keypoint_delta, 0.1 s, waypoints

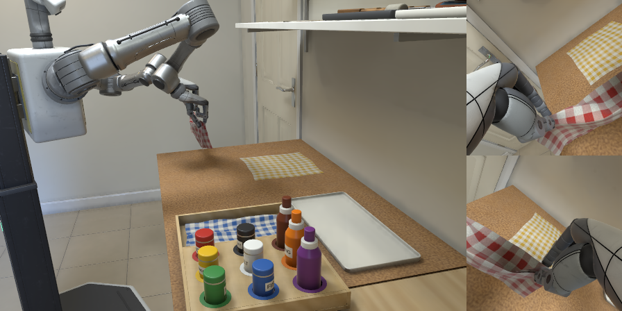R -146 379 1541, 9 100 2, 96 -9 26, 0, tips 18 46 133, 17 61 135, 7 48 67, -11 47 60. L -193 350 1724, 9 100 2, -96 9 -25, 0, tips 17 -43 133, 18 -58 134, 7 -48 68, -11 -46 60. Base. Camera 568, -1 32 95, 100 4 0

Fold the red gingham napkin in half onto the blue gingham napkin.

R500500500t503525488i506471485m500500501r500500500 L500500499496500499505499501t503471486i505526486m500500500r500500500 B501500468
